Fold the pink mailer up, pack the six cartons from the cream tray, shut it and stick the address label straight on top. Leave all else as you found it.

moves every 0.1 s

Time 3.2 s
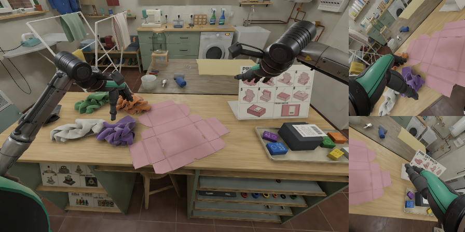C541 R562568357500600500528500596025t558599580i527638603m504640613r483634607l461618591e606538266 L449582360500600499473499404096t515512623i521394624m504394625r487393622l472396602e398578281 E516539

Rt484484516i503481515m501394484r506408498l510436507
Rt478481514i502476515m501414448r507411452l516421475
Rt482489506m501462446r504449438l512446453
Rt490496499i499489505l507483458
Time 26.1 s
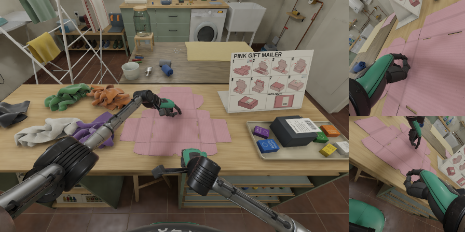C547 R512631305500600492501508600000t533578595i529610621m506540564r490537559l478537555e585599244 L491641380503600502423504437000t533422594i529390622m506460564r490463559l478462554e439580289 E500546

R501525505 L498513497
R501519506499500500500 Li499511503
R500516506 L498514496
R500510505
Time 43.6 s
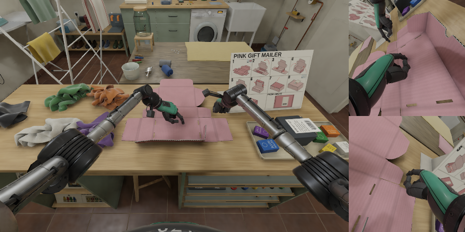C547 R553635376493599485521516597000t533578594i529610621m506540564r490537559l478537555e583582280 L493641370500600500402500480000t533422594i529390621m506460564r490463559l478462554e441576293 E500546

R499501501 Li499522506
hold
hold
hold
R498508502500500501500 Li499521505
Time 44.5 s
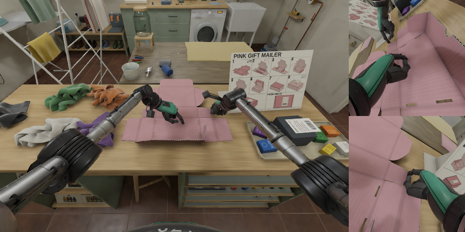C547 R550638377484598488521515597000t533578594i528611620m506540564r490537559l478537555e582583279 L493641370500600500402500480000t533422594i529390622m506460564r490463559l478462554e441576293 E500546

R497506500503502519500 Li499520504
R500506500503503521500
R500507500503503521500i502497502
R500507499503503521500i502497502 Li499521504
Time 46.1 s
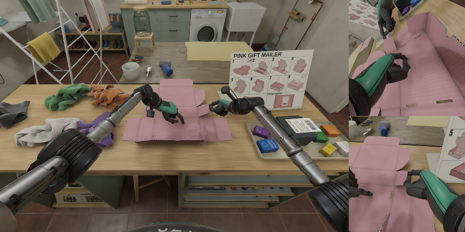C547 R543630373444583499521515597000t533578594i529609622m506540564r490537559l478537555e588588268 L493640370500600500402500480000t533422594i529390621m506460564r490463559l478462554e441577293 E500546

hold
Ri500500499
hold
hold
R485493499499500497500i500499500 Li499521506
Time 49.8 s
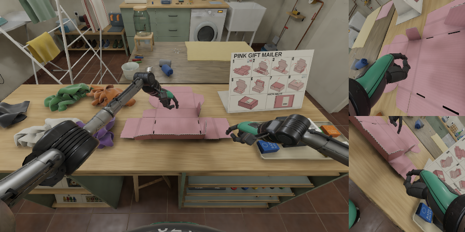C547 R563623326501600494471506596000t533578594i529610621m506540564r490537559l478537555e621562241 L488630381490599490427486433000t533422595i529390621m506460564r490463559l478462554e440572295 E500546

R503504474500495498500 L501505505500491501500
L500502502
hold
R500500501499500501500
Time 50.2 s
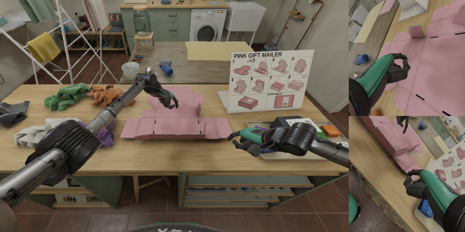C547 R564624321503600494469507595000t533578594i529610621m506540564r490537559l478537555e624555238 L488630382490599490430486430000t533422595i529390621m506460564r490463559l478462554e441572295 E500546

hold
hold
hold
hold
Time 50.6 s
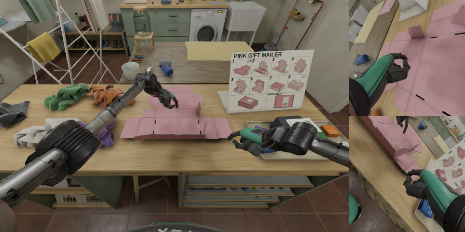C547 R564623322502600493469507595000t533578594i529610621m506540564r490537559l478537555e624555238 L488630382490599490430486430000t533422595i529390621m506460564r490463559l478462554e441572295 E500546

R500499499
L499500500
R500499498
hold
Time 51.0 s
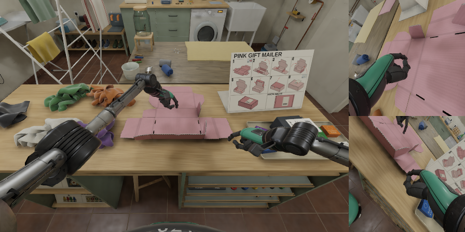C547 R564623321502600493469507595000t533578594i529610621m506540564r490537559l478537555e624554238 L488631382490599490430486430000t533422595i529390621m506460564r490463559l478462554e441572295 E500546

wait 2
Rt501501500i500501499
Rt508504500i500509496m500498512r500499503
Rt517511496i499517491m499512545r500500527l500498511
Rt520518489i498526482m499563561r496533558l495512539
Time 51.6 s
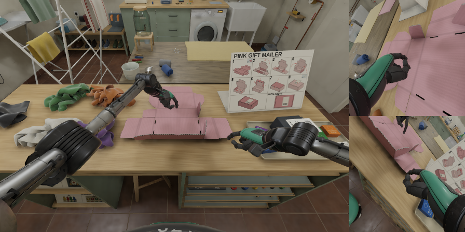C547 R564623321502600493469507595000t541582595i529618617m506537580r491535566l478536557e624554238 L488631382490599490430486430000t533422595i529390621m506460564r490463559l478462554e441572295 E500546

Rt515521481i498525480m499608529r493590547l485554547
Rt507516483m500595498r493602513l480580522
Rt501509488i500507492r497570486l486572492
Rt498504495m500512491r499525485
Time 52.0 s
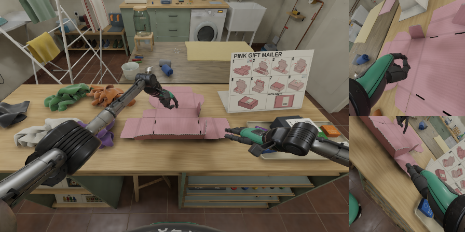C547 R564623321502600493469507595026t557603575i527643598m504645611r483634607l460610596e624554238 L488631382490599490430486430000t533422595i529390621m506460564r490463559l478462554e441572295 E500546

Rt499500500m500507492r499509492l500512490
R498504495501500501500t499500501m500507493r499507493l500504496 L500503499
R493515482505499504500 L500509499
R488527473508499508500m500502498 L500515499
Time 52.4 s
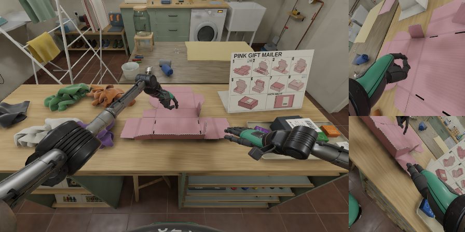C547 R563625319500600496469504595030t556604575i527643596m504654602r482644598l460623586e625552237 L488632381490599490430486430000t533422595i529390621m506460564r490463559l478462554e441573294 E500546

R487538474510498510500m500501499 L500517500
R490545486510498510500m500501498 L500517500
R492549498510498510500m500500499 L500517500
R493542508508498509500m500501499 L500515500
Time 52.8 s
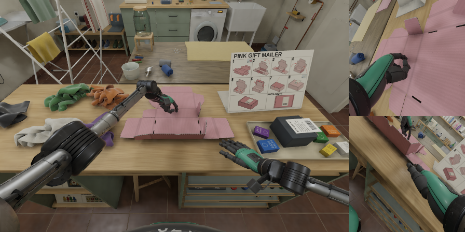C547 R558642313487599509466487593029t555604575i527643596m504653603r482645597l460623585e623559230 L488638382491599490430486430000t533422595i529390621m506460564r490463559l478462554e444573295 E500546

R492526517505499505500m500501498 L499511499
R492510525 Li499500500
R492502529m500502497
R494501525500500500500m500502497 L500504499i499501501
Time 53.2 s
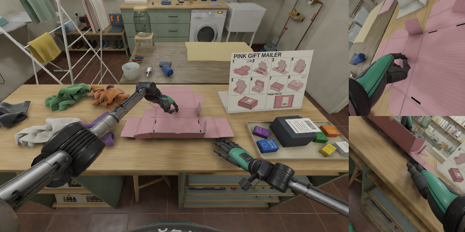C547 R555649321482597514466481592029t555604575i527643596m504652604r482645597l460623585e618570233 L488639383493599492430489430000t533422595i529391621m506460564r490463559l478462554e444574295 E500546

R497501515m500500499 L499491497i499501501e492498501
Rm500499501 L499478490
Rm500502498 L500469476i500500501
Rm499502497 L501473459i500499500
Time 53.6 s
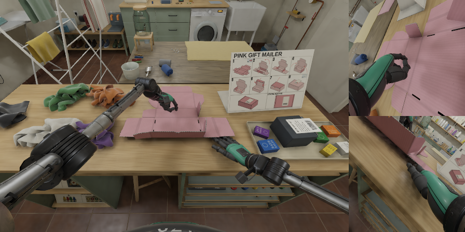C547 R553649324482597514466481592029t555604575i527643596m505651605r482645597l460623585e617571234 L488632378491599491430487430000t533422595i528391622m506460564r490463559l478462554e436576292 E500546

Rm499502496 L501482450
Rm499502497 L502492449
Rm499502496 L505505451
Rm499503495 L506517459
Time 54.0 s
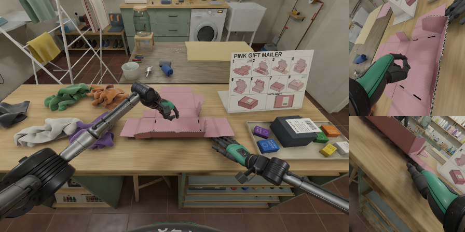C547 R554649324482597514466481592029t555604575i527643596m504652604r482645597l460623585e617571234 L489628359490599491430487430000t533422595i528390622m506460564r490463559l478462554e424584282 E500546

Rm499503495 L505526476
Rm500503495 L502530491
Rm500503494 L501531499
Ri500499501m500502496 L500528499i501499499
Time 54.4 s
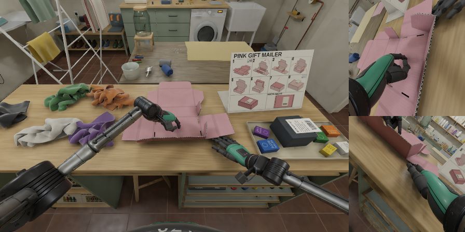C547 R554649324482597513466481592029t555604575i527642598m504653603r482645597l460623585e617571234 L490638353491599491430487430000t533422595i528388621m506460564r490463559l478462554e423588277 E500546

Ri500502499m500502496 L499519498
Rm501503495 Li501502501
Rm502503494 Li501504501
Ri500500499m502504493 L500514499
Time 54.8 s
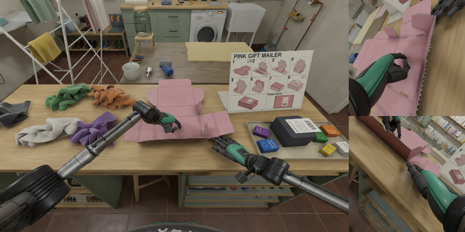C547 R554649325482597514466481592029t555604575i527644597m503652604r482645597l460623585e618571235 L491640354495600494430492429000t533422595i528386620m506460564r490463559l478462554e423589276 E500546

R501501503500499500500i500501498m502505491 Li501506502
R506500507499494499500i500500499m501506490 Li501507503
R514498513499488499500m501506489 Li501508504
R519495519499485498500i500499501m502504491e512468534 Li502509504
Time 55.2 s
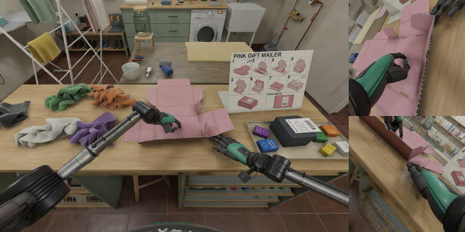C547 R556649326482598511459482590030t555604575i527644596m504654599r482645597l460623585e619567240 L491640354495600494430492429000t533422595i528384619m506460564r490463559l478462554e423589276 E500546

R519493520500485498500m502504492e508471530 L500513497
R515490518500486497500m500504494e504480523 Li503513505
R512488519500486497500e501489516 Li503514506
R509485520499484496500m498504496e497500512 L499512495i503516506
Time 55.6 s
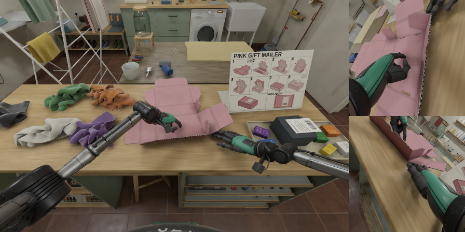C547 R562647331485599507441485580030t555604575i527643596m507654597r482645597l460623585e621558249 L491640354495600494431492429000t533422595i528381617m506460564r490463559l478462554e423589276 E500546

R507481523499481496500m497504497 Li503519507
R504479523499480494500 Li503520507
R501479522498480493500m497503497 L499512495i503521507
R497479519498481491500m498502498
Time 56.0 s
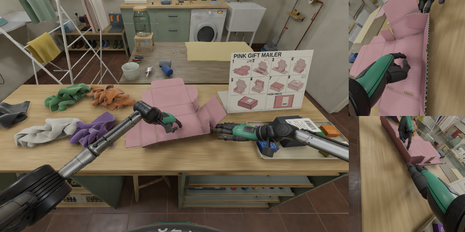C547 R564640339491600502422492562031t555604575i527643597m503656597r482645597l460623585e619561255 L491640354494600494431492428000t533422595i529383618m506460564r490463559l478462554e423589276 E500546

R493479516498481491500 Li502522507
R487480514498481491500i500500501m501502499 Li502523507
R482481514498482492500i499500501m502502499 L499513493i502524508
R476485513497484492500i498501500m503502498 Li502525508
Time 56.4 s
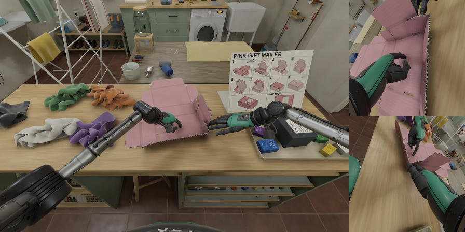C547 R561632345503600498409504540029t555604575i529642599m501652602r482645597l460623585e614562264 L491640354495600494431492428000t533422595i528384619m506460564r490463559l478462554e423589276 E500546

R479490507498490494500i497500500m504503498 Li503524507
R499498494500502498500m505504496 Li503526507
R520505481502512503500i496503496m505506494 Li502527507
R531509470503518505500i497504495m506506492 Li502526507
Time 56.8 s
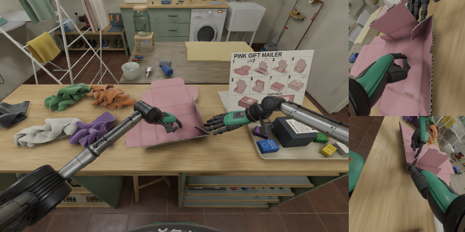C547 R561631343508600498408508539028t555604575i526640601m503654602r482645597l460623585e615561264 L492640354495600494431493428000t533422595i530386620m506460564r490463559l478462554e424589275 E500546

R528508465503519505500i500504496 Li501526507
R520505462503519505500 Li501527507
R510502462502518505500i501503496 Li501528506
R499499461502518505500m498501499
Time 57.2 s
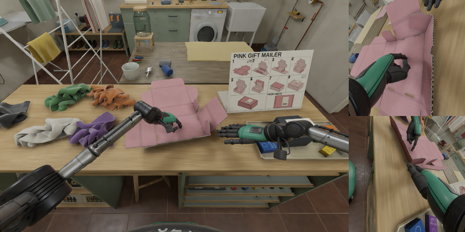C547 R568633328500600501422499562031t555604575i526643597m507656599r482645597l460623585e624550248 L492640354495600494431493428000t533422595i530388621m506460564r490463559l478462554e423590276 E500546

R491496465502516505500i501500499m497500500
R492497478501510503500 Li499526505
R496499492
Rm500499501 Li498525505
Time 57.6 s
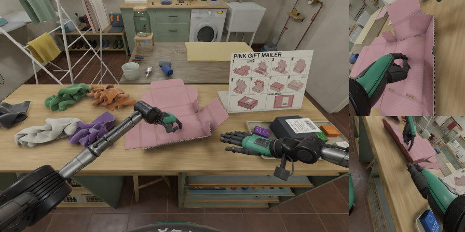C547 R566632319497600504432495573031t555604575i527643596m504656600r482645597l460623585e627543241 L492640354495600495430493429000t533422595i531391621m506460564r490463559l478462554e423590276 E500546

Rm500498502
R500500502m500498502 Li498524505
hold
Ri500499501 Li497523505
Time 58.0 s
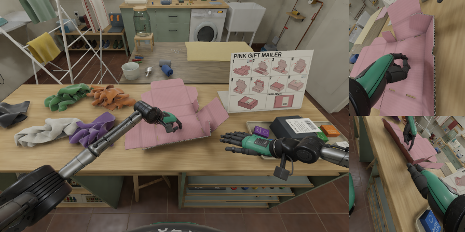C547 R566632319497600504432495573030t555604575i527643596m504653602r482645597l460623585e626543241 L492640354496600495430493429000t533422595i530391622m506460564r490463559l478462554e423589276 E500546

Rt501497504i500495506m500487512r500496504
Rt498490511i501483516m500438525r502462523l502487511
Rt491483516i502477519m501396498r506411511l509445518
Rt481479515i502475517m501406453r508400466l516418490
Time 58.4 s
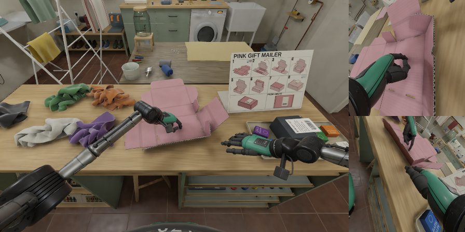C547 R566632319497600504432495573000t552595586i528628611m501590626r485602620l463604600e626543241 L492640354496600495430493429000t533422595i530391622m506460564r490463559l478462554e423589276 E500546

Rt480485509m504450439r505435439l515433460
Rt487491504i500491504m501489465l511470453 Li497523504
Rt494497501i500495502m499500488r500500481l505496477 Li497522504
Rt499498500m500501496r500501495
